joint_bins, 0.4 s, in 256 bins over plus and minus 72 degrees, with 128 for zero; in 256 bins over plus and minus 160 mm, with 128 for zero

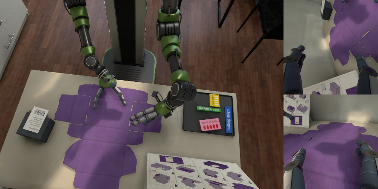R joints -23 -11 83 93 -31 -6, 530 10 33, 94 24 -25, 26 -96 8, 126, tips 0 -75 146, 12 74 147, -12 74 147. L joints 13 15 91 25 -96 -65, 636 179 160, 50 -77 -41, -23 34 -91, 126, tips 0 75 145, 12 -74 147, -12 -74 147. Torso joints 671. Base. Camera 879 194 1034, -39 -3 -92, -12 99 2

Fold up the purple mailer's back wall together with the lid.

128 130 122 135 127 120 255 128 128 128 128 128 128 128 128 128 129 134 113 133 137 122 255 128 128 128 128 128 128 128 128 128 128 128 128 128
